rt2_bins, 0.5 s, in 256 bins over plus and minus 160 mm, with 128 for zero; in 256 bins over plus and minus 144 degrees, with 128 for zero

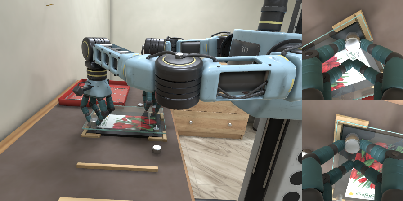R 382 -87 814, -1 0 -100, -21 98 0, 18, tips 19 -17 131, 19 17 131, -19 7 127, -19 -5 127. L 557 32 813, 0 0 -100, 88 -47 1, 19, tips 19 17 130, 19 -17 130, -19 -5 127, -19 6 127. Base. Camera 410 653 1118, -3 -94 -35, -100 1 7

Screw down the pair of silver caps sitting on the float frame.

0 121 114 128 128 128 72 247 128 126 129 128 130 130 128 130 129 128 126 129 122 143 128 128 128 72 246 128 128 128 128 127 128 128 127 128 128 128 129 128 128 128
